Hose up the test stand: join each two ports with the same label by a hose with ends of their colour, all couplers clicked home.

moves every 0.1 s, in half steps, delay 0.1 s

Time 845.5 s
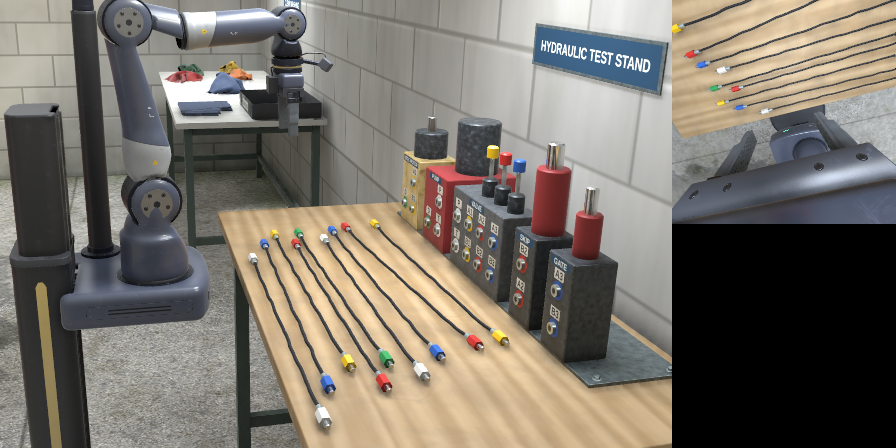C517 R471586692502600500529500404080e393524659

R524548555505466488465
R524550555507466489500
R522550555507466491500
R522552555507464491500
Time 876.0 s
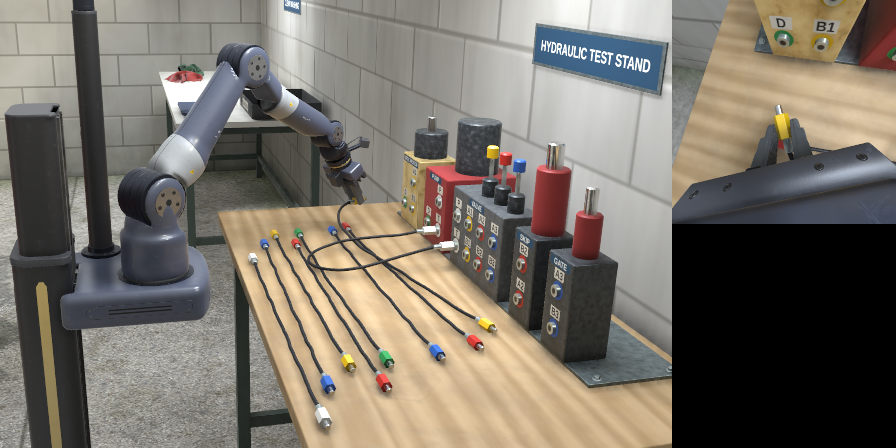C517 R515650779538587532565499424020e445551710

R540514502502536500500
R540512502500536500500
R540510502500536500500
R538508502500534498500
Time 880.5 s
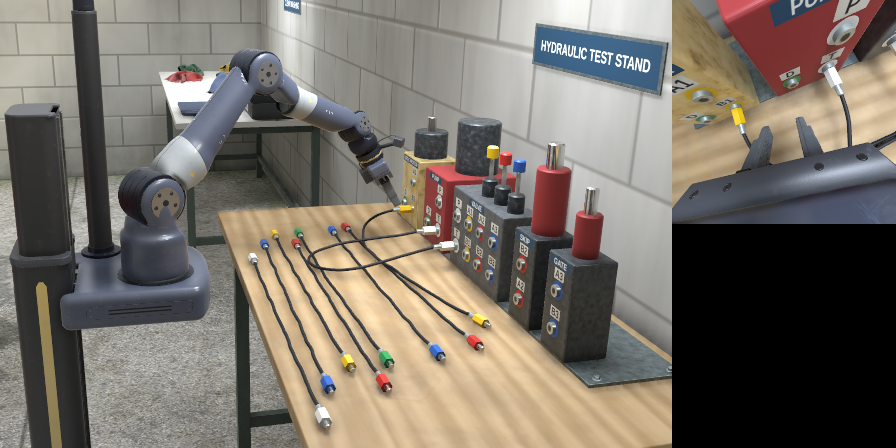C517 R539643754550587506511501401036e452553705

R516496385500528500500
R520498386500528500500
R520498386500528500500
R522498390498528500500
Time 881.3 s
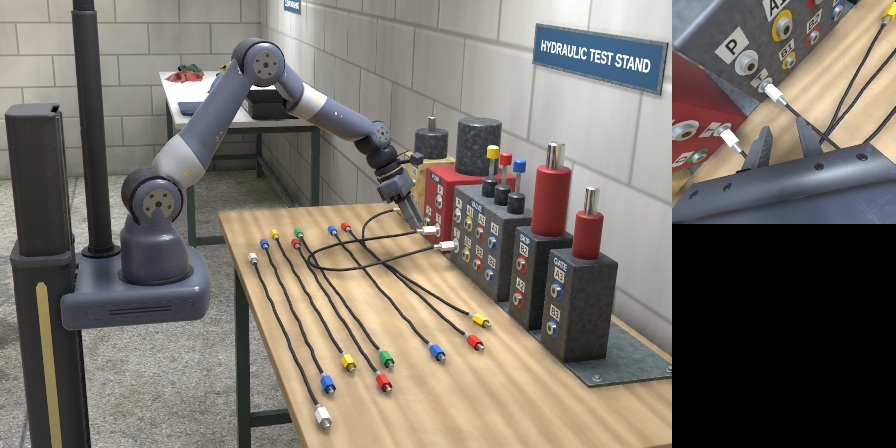C517 R548642705548587485468501405036e455546687

R526502388500528500500
R524502388498528500500
R524502390498528500510
R524504392500528500500
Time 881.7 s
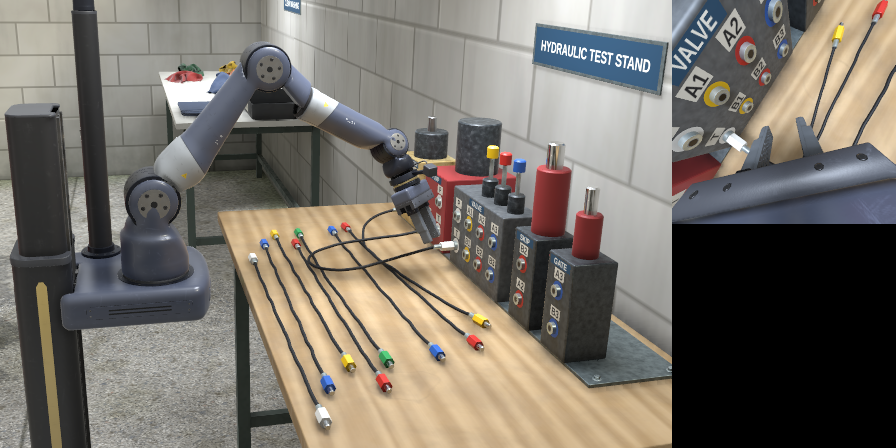C517 R554643680543587475449500414036e459547678

R526506392500528500500
R526508390500528498500
R526510390498528498500
R526514392498528500500
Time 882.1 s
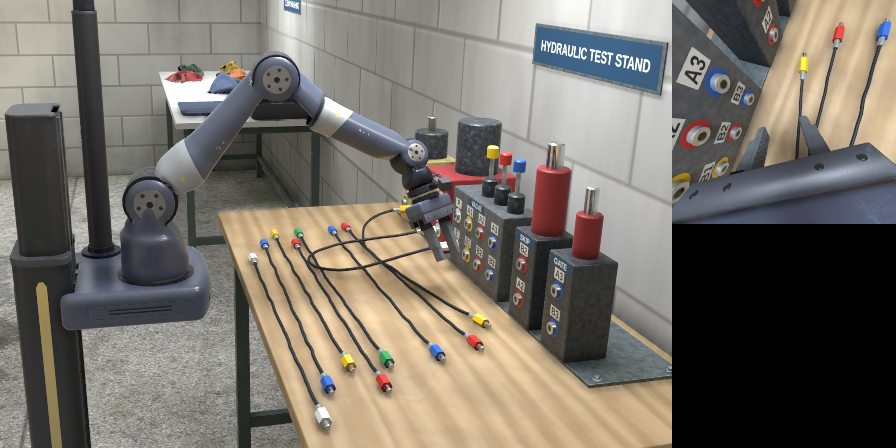C517 R560645656537587466431501427046e465551670

R523518394500528500500
R523522398500528500500
R520526410500526500500
R513532433498522500500
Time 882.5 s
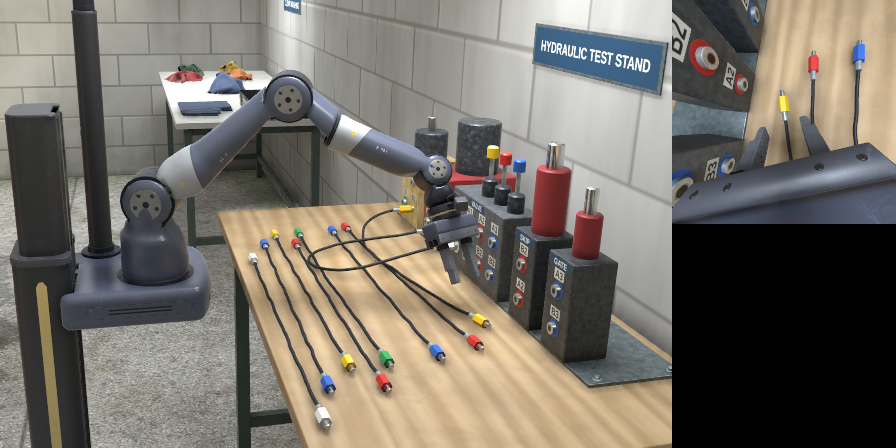C517 R566650634528587459417500444046e473560661

R509532455498518498500
R504522478
R499512492500502500500
hold
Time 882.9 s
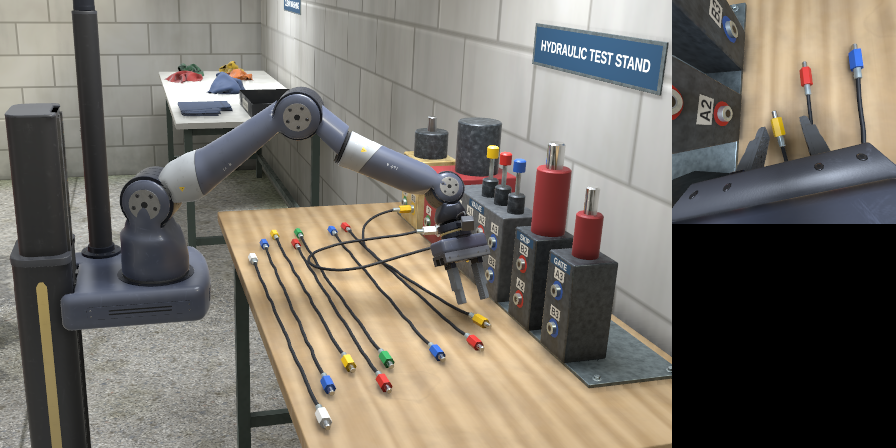C517 R568656625524586456412501453046e478568656

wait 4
R498500502
hold
R498500502
hold
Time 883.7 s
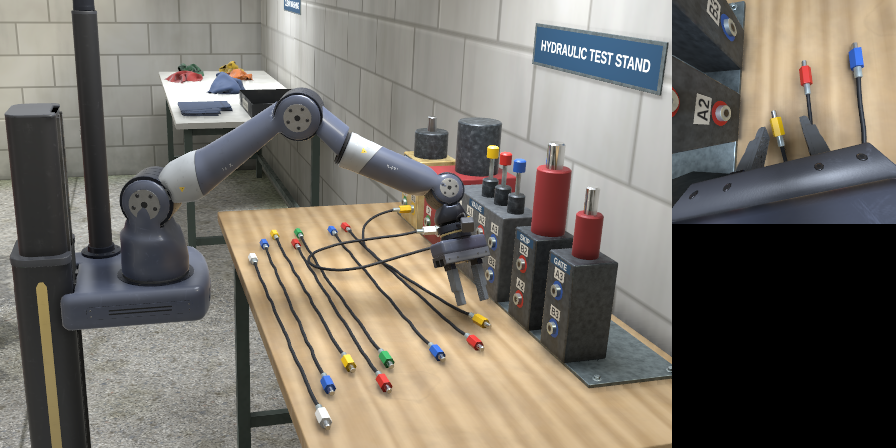C517 R567656626524587456412500453046e478568656

hold
R502508500
R506518499
R508528497500502500500
R508532497
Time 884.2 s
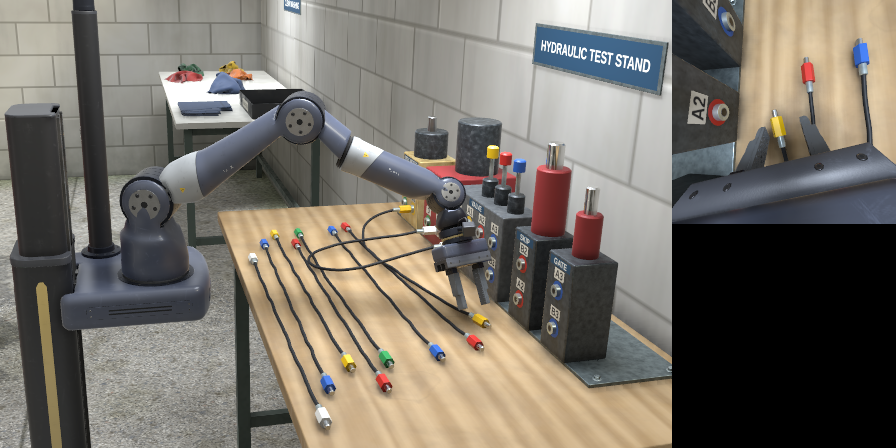C517 R569659626524587456412500453046e479570656

R506534499
R504530500
R502520500
R500510500500502500500
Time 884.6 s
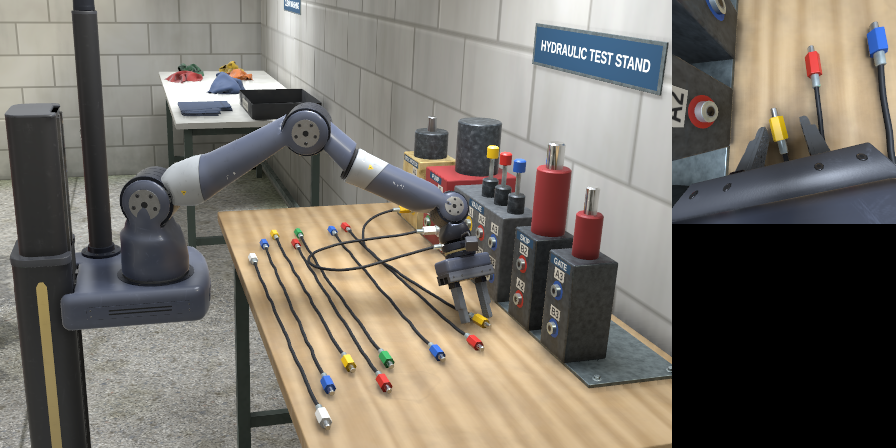C517 R570667625523587456411500453046e482576656

hold
R498500500500500500500
hold
R498498500500500500460
R498500500500500500460
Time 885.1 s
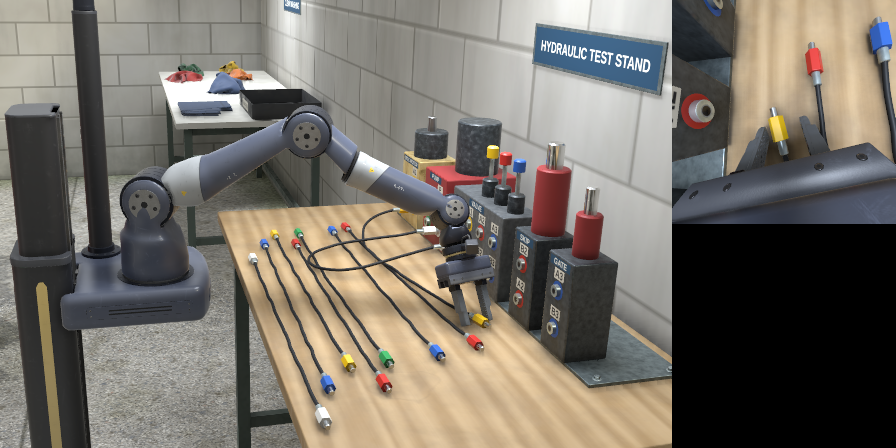C517 R570668625523587456411500454046e483577656

R498500500500500500460
R498500500500500500463
hold
hold
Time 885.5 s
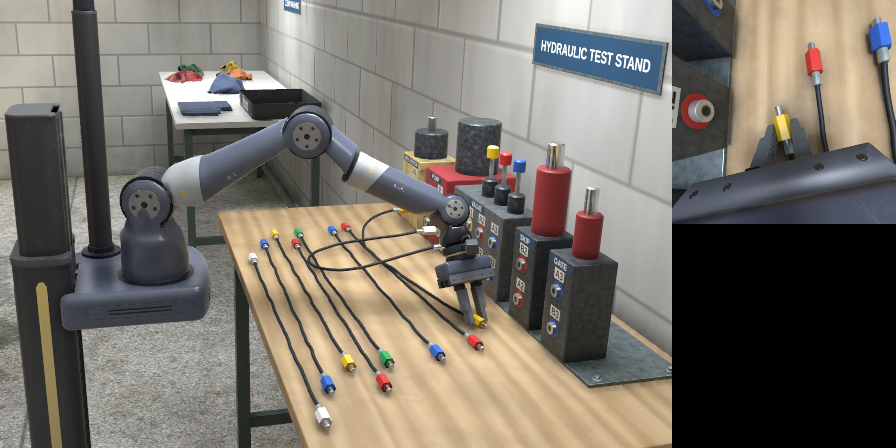C517 R570668625523587455411500454021e483577656

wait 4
R496488500
R494474499
R486450501500494498500
R474434503500486498500
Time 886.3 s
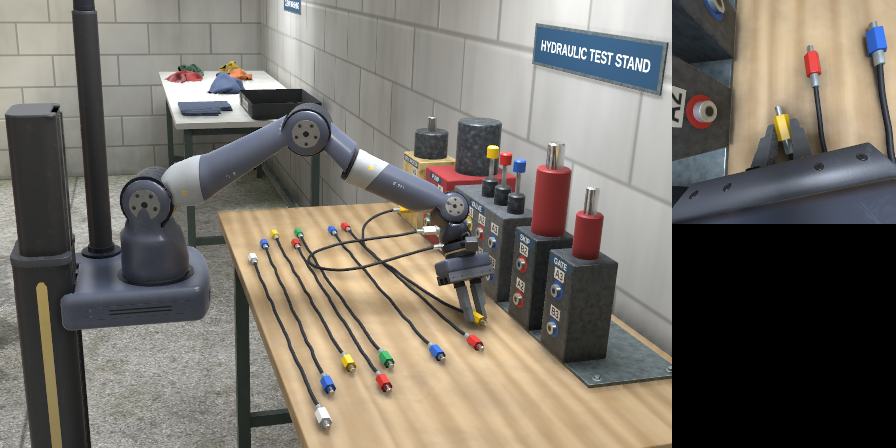C517 R570665625523587455411500454020e482575656

R457430507500476500500
R444440512500468500500
R435454521500466500500
R430464531500464502500
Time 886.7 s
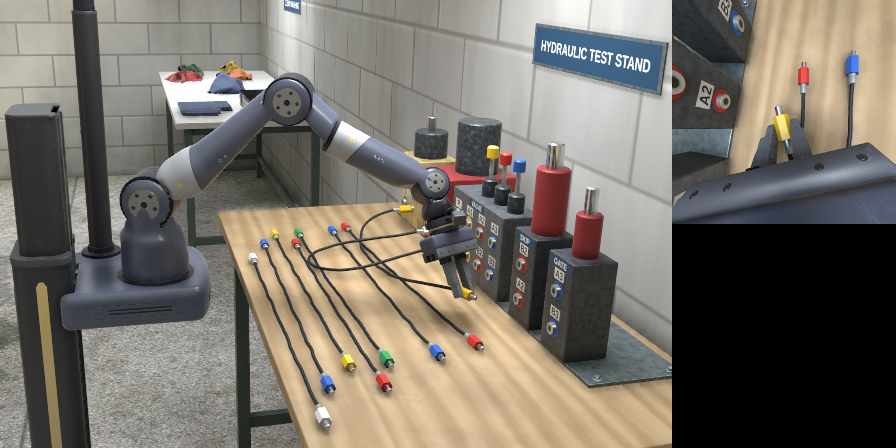C517 R561652627531586460420501439020e471558656

R431474543500464502500
R436480554502464500500
R445486565502464500500
R454490572500464500500
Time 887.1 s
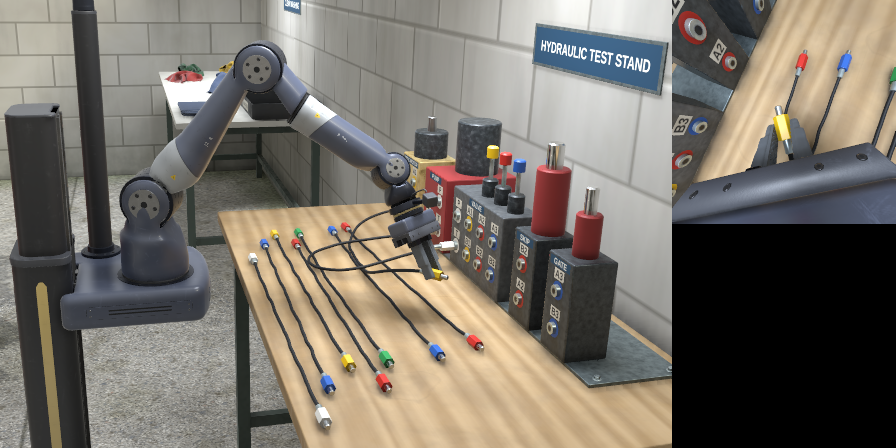C517 R547646636541586470440500420020e457543658

R461494578500464500500
R469496581502466502500
R475500586500464502500
R483504589500464500500
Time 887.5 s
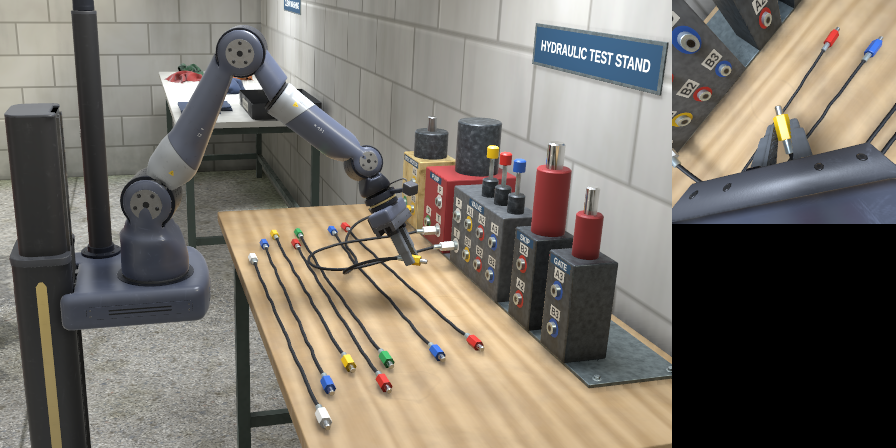C517 R538645653547586482464500407020e448537662

R491508588502464500500
R501512587502464500500
R516520580500464500500
R530528574500464500500
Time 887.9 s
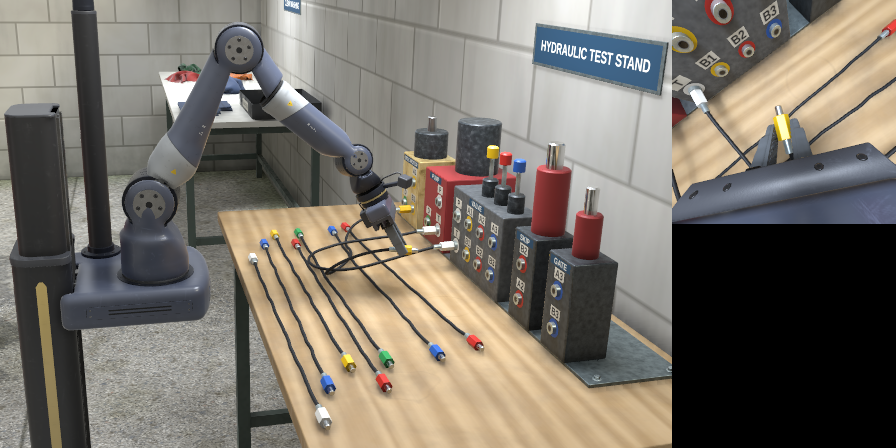C517 R536647673550587496492500400020e447537668

R546532559502466500500
R556528544502468500500
R557520528500478500500
R552512518500488498500
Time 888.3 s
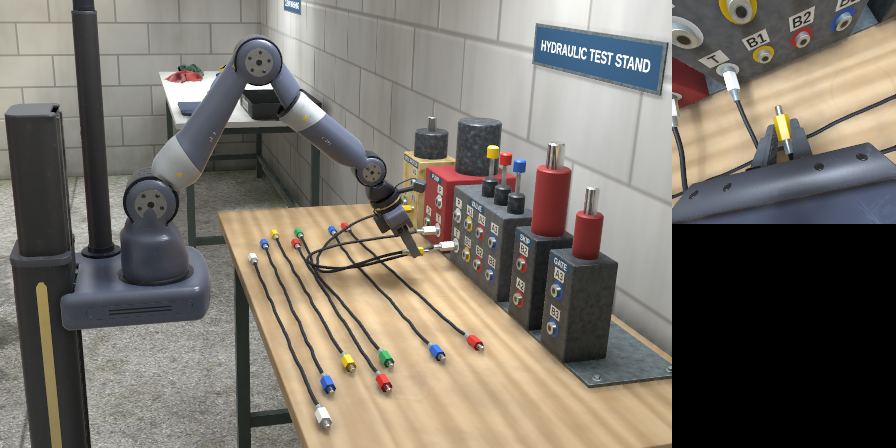C517 R546653686549587509518501402020e457544671

R541504510
R528500505
R516498504
R506498503
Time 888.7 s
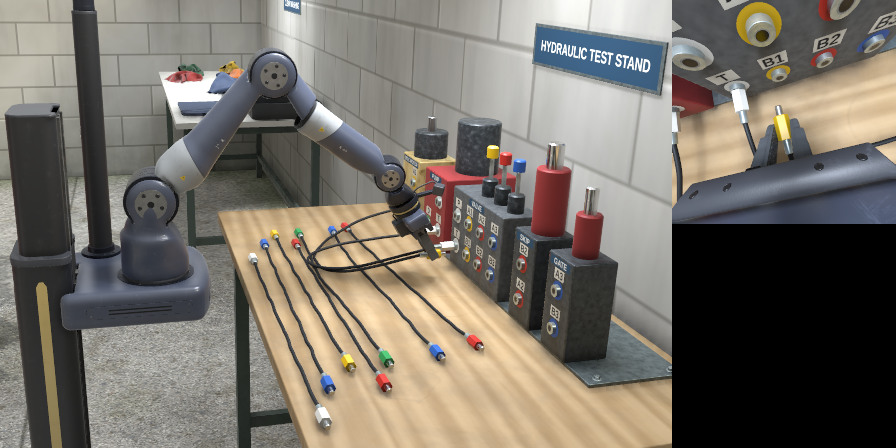C517 R555655689549587512523501403020e464550672

hold
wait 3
R498498498
R498498496
hold
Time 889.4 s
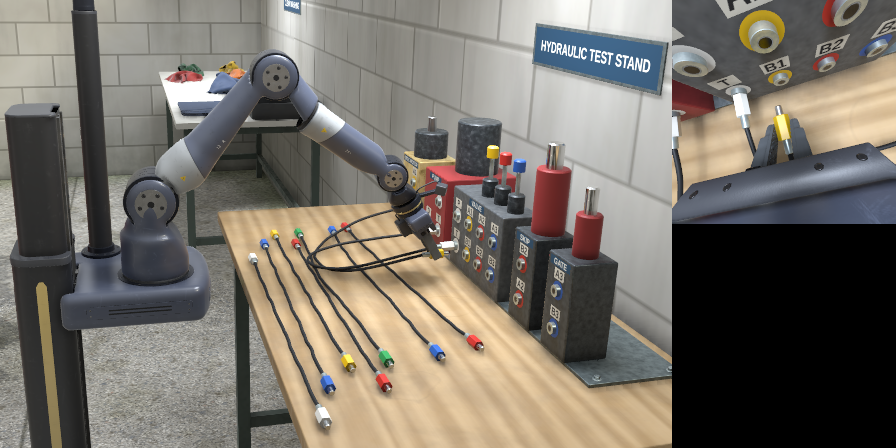C517 R556655690549587512523500403020e464551672

hold
hold
R505498494
R513498489500498502500
R521500490
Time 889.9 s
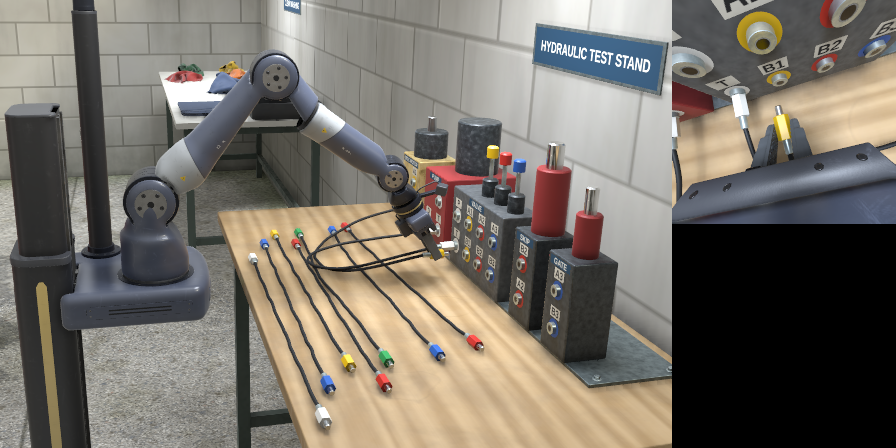C517 R557655689549587512523500403020e464551672

R523500492
R521500494
R518498498
R520498502
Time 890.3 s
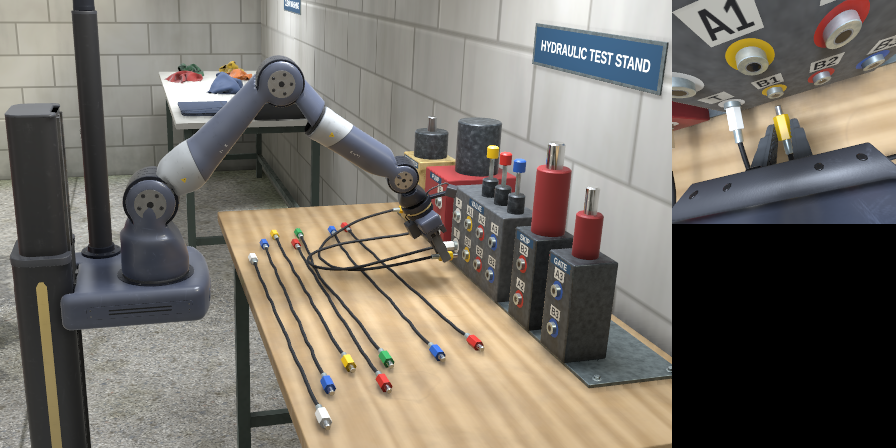C517 R562655688548587512524501403020e467554671

R522498504
R523496507498500498500
R528496505
R532496505500500496500
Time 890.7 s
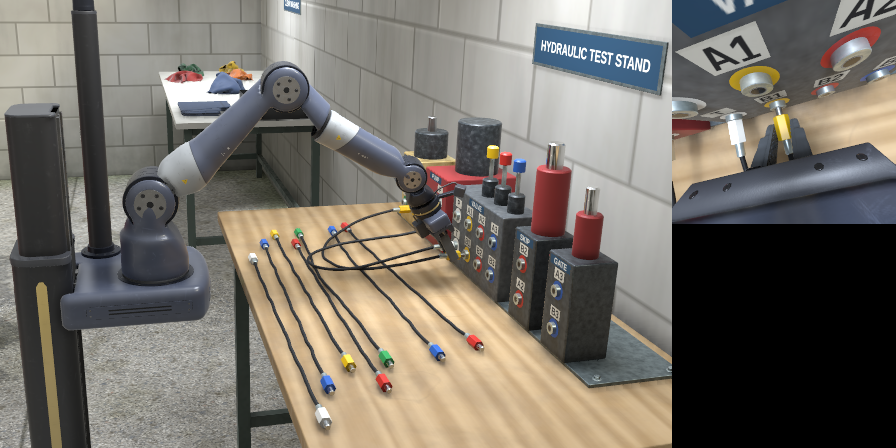C517 R566655689548587512524500403020e470557672

R532496505503500494500
R532496505
R528496503
hold
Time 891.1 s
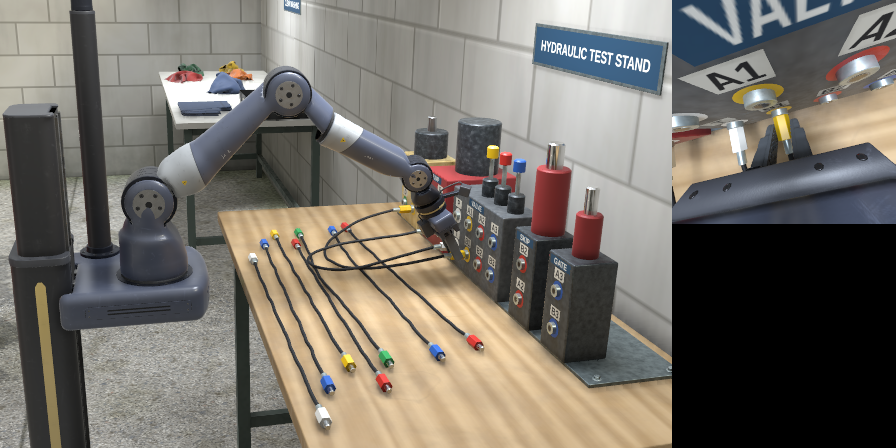C517 R569655689547588512524500403020e472559672

R522496502
R508498499501502494500
R494498495500502496500
R492498495500500498500
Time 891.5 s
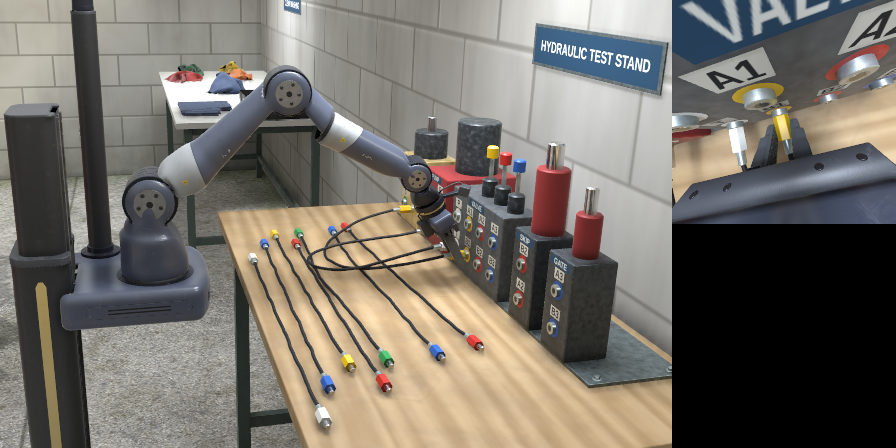C517 R569655689548587512524500403020e471559672

R492498495
hold
hold
R494498497500502502516
R496496498
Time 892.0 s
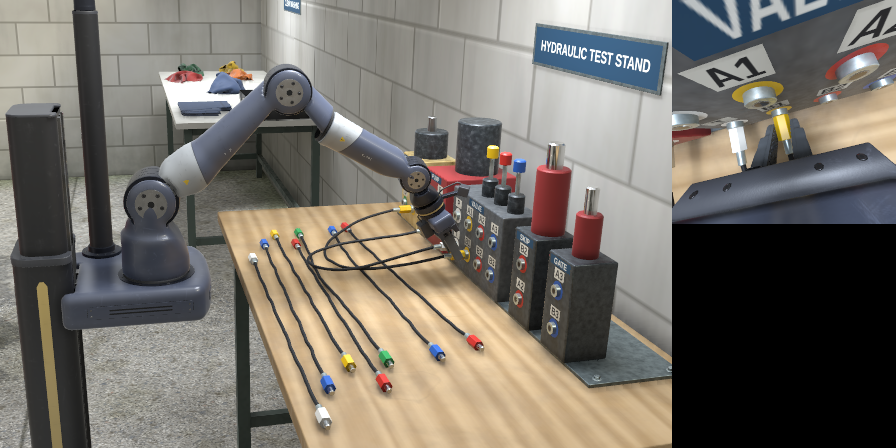C517 R569655689548587512524500403020e471558672

R492488497500500500500
R488478497
R475464489
R462452480500502500500
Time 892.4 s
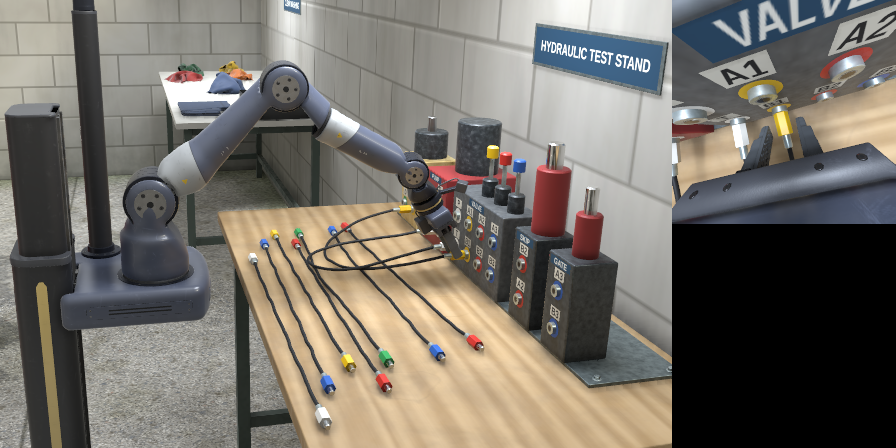C517 R567652689548587512524500403036e469556672

R458454461500510500500
R460466445500520502500
R471478431500530502500
R482486422500536500500
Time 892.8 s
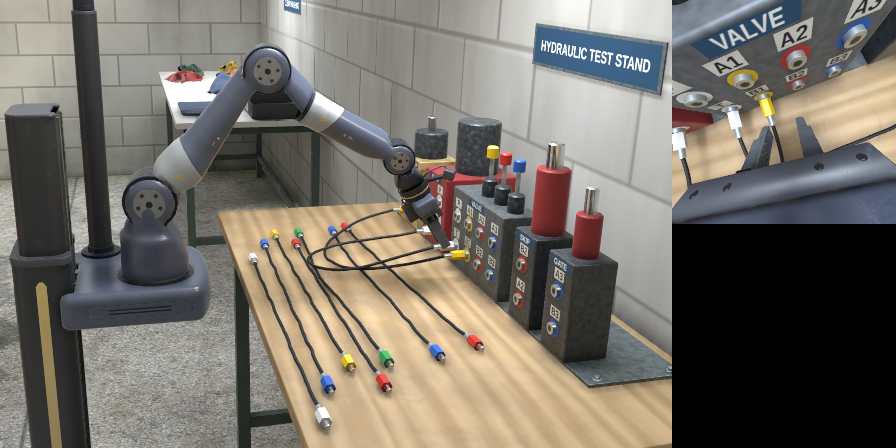C517 R558644679549587507513500401036e461547668

R491494419500538500500
R497496419500536500500
R501496418500536500500
R503498416500538500500
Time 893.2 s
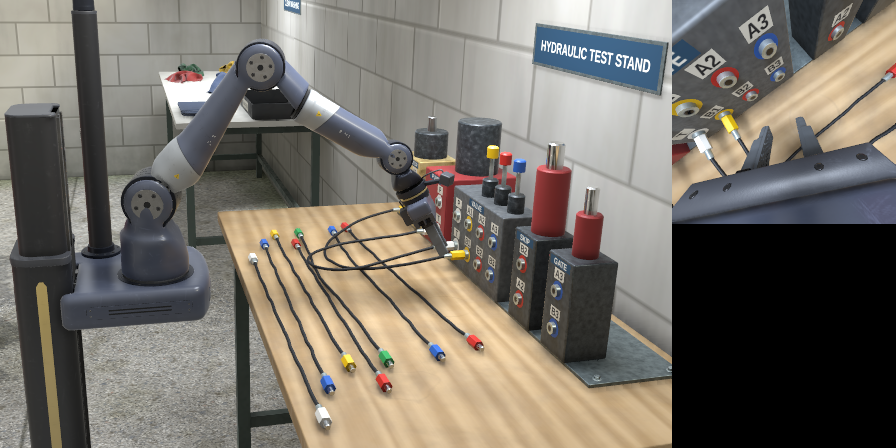C517 R557642661549587493485500401036e458545664

R505500416498538500500
R508500420498538500500
R508500420500538500500
R509502418500538500500
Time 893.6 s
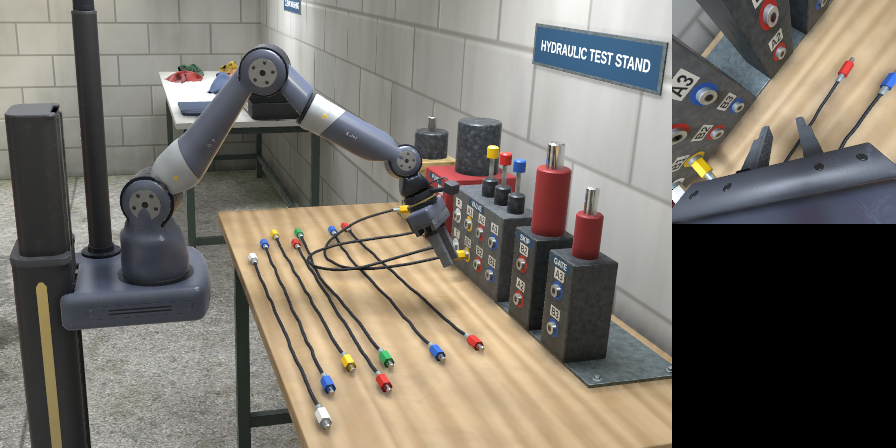C517 R559643643544587479457500410036e461547659

R509504418500538500500
R508508420500538500500
R510508423498536500500
R510510423498536500500
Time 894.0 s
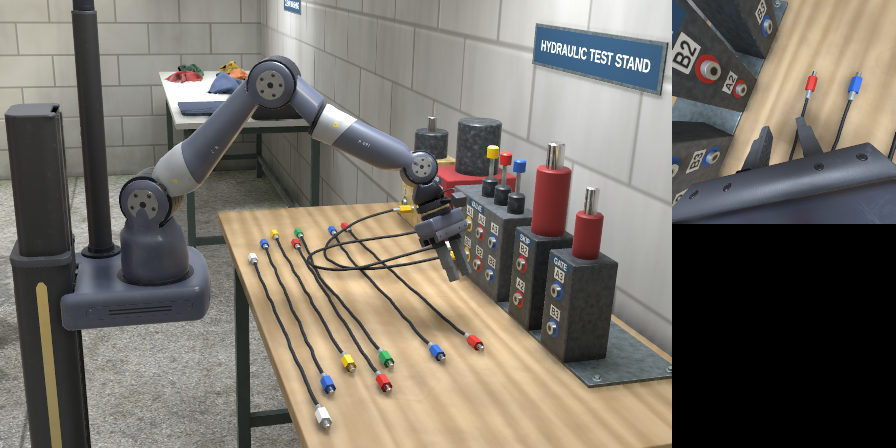C517 R561644625536587467433500426036e466552654

R510516425500538498500
R508520424500538498500
R507528430498538500500
R506532442498536500500
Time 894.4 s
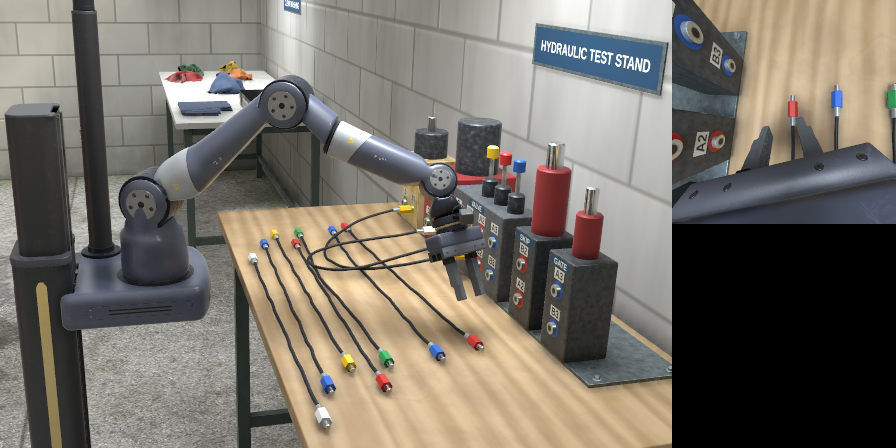C517 R564648609526587458414500448036e472561648

R504534460500530500500
R500532478500524500500
R499520492
R498510498500504500500
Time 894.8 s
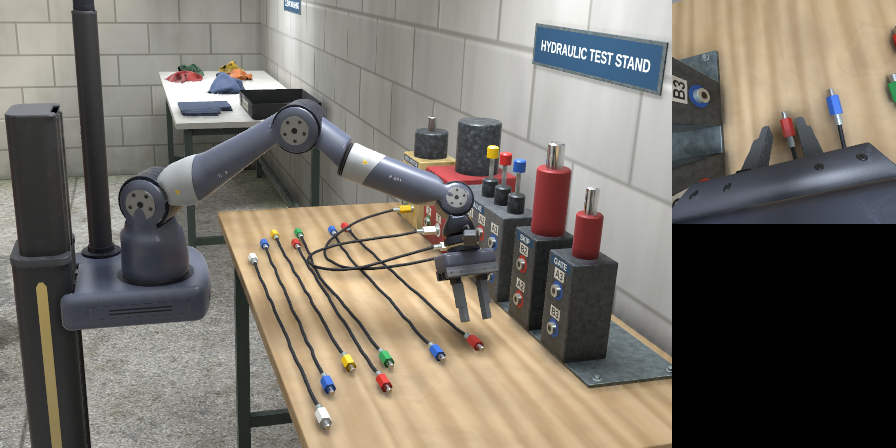C517 R565656601516587453405500468036e479572645

hold
hold
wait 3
R498498502
hold
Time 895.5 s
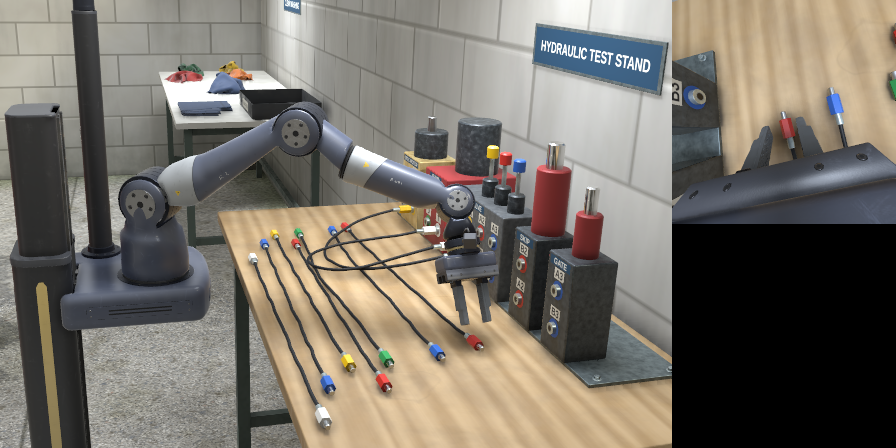C517 R565656601515587453405500468036e480573644

R498498502
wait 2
R498514500500500498497
R498532500498500498497
R498544500
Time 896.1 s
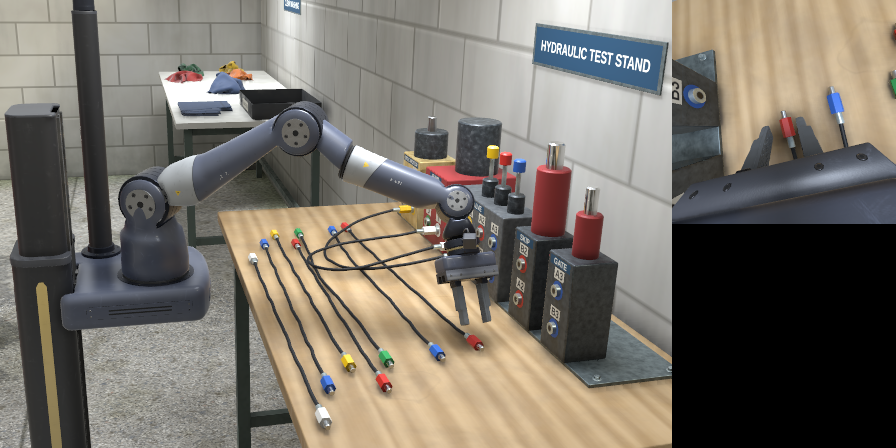C517 R565658601516587453405500468035e480573645

R498544502
R498532500
R498514500
R498504500
